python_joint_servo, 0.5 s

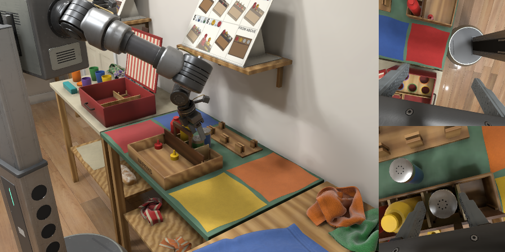R joints 42 60 -76 107 -52 -46 136, 445 -405 120, 34 -10 -93, -31 -95 -1, 60. L joints 129 9 -110 124 -46 22 -78, 371 16 475, -5 -17 -98, -95 30 0, 110. Torso joints 920. Base. Camera -640 -1296 842, 68 59 -44, 64 -77 -3
right.servo_j([0.739, 1.044, -1.325, 1.875, -0.900, -0.798, 2.381])
right.gripper.move(0.060)
left.servo_j([2.244, 0.148, -1.926, 2.164, -0.804, 0.390, -1.355])
left.gripper.move(0.110)
torso.move(0.920)
base.move(0.000, 0.000, 0.000)

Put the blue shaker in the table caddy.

right.servo_j([0.755, 1.095, -1.311, 1.909, -0.832, -0.736, 2.163])
right.gripper.move(0.064)
left.servo_j([2.245, 0.148, -1.926, 2.165, -0.804, 0.390, -1.354])
